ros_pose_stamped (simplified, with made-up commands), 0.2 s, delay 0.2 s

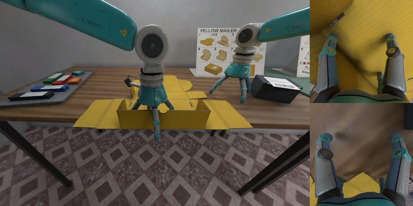R 597 -315 804, 0 -4 -100, -100 -5 0, 126, tips 0 -81 118, 82 0 118, 0 81 118, -82 0 117. L 421 19 792, 0 0 -100, 97 23 0, 126, tips 0 73 123, 73 0 123, 0 -73 123, -73 0 123. Base. Head 2 34. Camera 164 3 1030, 83 3 -56, 3 -100 0
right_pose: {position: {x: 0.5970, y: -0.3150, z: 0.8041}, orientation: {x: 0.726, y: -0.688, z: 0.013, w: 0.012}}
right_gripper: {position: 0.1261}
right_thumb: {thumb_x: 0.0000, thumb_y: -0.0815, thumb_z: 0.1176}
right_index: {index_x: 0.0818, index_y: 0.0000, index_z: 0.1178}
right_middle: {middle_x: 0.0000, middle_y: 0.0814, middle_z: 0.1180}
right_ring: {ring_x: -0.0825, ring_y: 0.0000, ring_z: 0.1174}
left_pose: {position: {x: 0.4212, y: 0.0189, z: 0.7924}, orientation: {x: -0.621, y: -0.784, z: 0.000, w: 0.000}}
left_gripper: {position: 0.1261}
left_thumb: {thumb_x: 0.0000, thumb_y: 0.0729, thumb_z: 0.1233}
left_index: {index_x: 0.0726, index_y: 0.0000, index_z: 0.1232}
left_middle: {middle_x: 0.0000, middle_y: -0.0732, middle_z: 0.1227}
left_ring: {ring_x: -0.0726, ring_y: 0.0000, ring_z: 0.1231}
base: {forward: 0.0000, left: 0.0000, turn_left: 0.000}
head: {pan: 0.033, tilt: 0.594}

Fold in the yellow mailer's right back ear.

right_pose: {position: {x: 0.5980, y: -0.2869, z: 0.7972}, orientation: {x: 0.726, y: -0.688, z: -0.005, w: -0.006}}
right_thumb: {thumb_x: 0.0000, thumb_y: -0.0811, thumb_z: 0.1183}
right_index: {index_x: 0.0814, index_y: 0.0000, index_z: 0.1182}
right_middle: {middle_x: 0.0000, middle_y: 0.0809, middle_z: 0.1185}
right_ring: {ring_x: -0.0821, ring_y: 0.0000, ring_z: 0.1176}
left_pose: {position: {x: 0.4199, y: 0.0206, z: 0.7811}, orientation: {x: -0.626, y: -0.780, z: 0.008, w: 0.012}}
left_gripper: {position: 0.1178}
left_thumb: {thumb_x: 0.0000, thumb_y: 0.0696, thumb_z: 0.1245}
left_index: {index_x: 0.0648, index_y: 0.0000, index_z: 0.1263}
left_middle: {middle_x: 0.0000, middle_y: -0.0721, middle_z: 0.1228}
left_ring: {ring_x: -0.0661, ring_y: 0.0000, ring_z: 0.1260}
base: {forward: -0.0001, left: 0.0000, turn_left: 0.000}
